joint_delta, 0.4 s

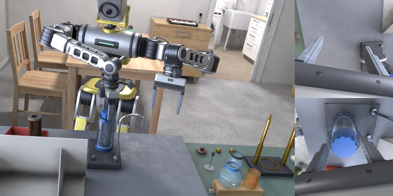R joints 100 -6 -103 78 -77 78 142, 398 106 201, 0 0 -100, 86 50 0, 66. L joints 95 65 -77 99 -96 90 33, 500 341 318, 34 -1 -94, 0 -100 1, 83. Torso joints 424. Base. Camera 1534 371 796, -91 -9 -40, -16 98 14

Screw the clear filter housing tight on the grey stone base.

R559553544576521524503508 L500500500500500500500500 B500500500
